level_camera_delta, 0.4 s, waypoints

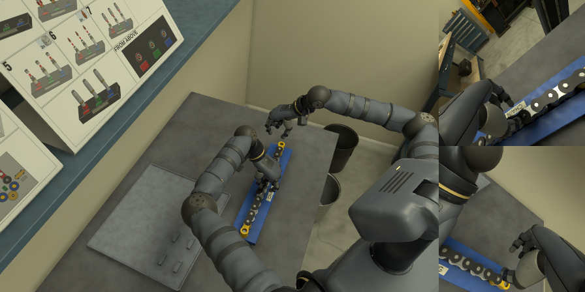R 212 891 883, -1 100 0, -91 -1 42, 19, tips 15 24 124, 15 70 125, 6 44 74, -10 40 66, -21 39 59. L 165 989 719, -6 100 5, -91 -7 41, 10, tips 15 -32 124, 15 -69 123, 7 -45 64, -10 -42 57, -21 -41 52. Base. Camera 1056, 1 74 68, 100 -1 0

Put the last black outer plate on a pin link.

R500500500500500500499t500501500i500500500m500500500r500500500l500500500 L502502499500500499495t501494499i500500500m500500500r500499500l501500500 B500500500
